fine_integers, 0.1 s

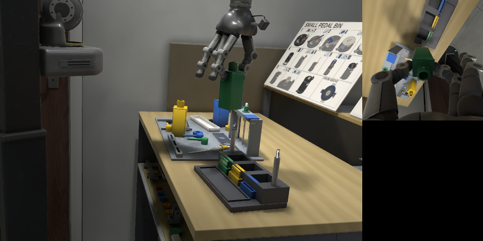R 383 -411 1111, -2 0 -100, -100 9 3, 44, tips 0 -35 176, 30 97 176, 0 33 178, -30 94 177. Base. Camera -450 -1146 1234, 64 73 -24, 76 -65 6
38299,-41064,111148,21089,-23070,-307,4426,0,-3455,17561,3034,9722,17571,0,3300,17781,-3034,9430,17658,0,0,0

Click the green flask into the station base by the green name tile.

37468,-45294,109738,18360,-25333,-469,2964,0,-2187,17232,3034,9682,17590,0,1330,17268,-3034,9403,17672,-1,0,-2
